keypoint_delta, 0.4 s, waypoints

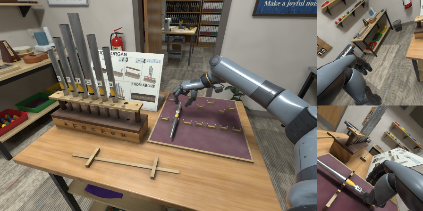R 111 386 625, -26 96 6, -93 -27 23, 29, tips 17 24 123, 26 69 125, 6 70 125, -13 40 66. L -574 187 91, 0 100 1, 69 1 -73, 68, tips 17 -4 124, 27 -89 125, 6 -89 125, -13 -40 66. Base. Head -25 33. Camera 474, 0 54 84, 100 0 0

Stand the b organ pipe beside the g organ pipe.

R495512500499500502507503501t500504500i500498500m500497499r500500500 L500500500497500503503500496t500500500i500499500m500500500r500500499 B500500500 E501500
